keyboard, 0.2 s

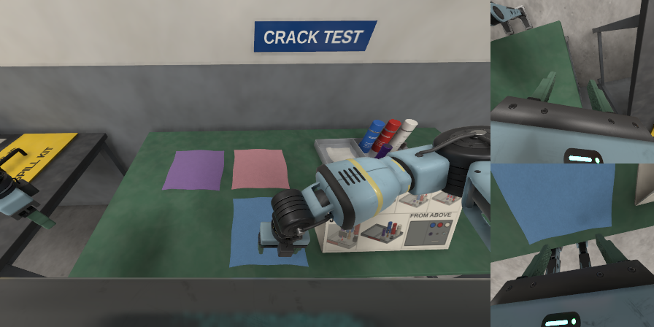R 92 539 189, 0 100 1, 100 0 0, 86. L -552 460 240, -1 100 -1, -90 0 43, 61. Base. Head 0 46. Camera 641, 0 72 70, 100 0 0

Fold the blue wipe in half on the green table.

R> a2 f12 w1 L> d14 f2 w4 e4
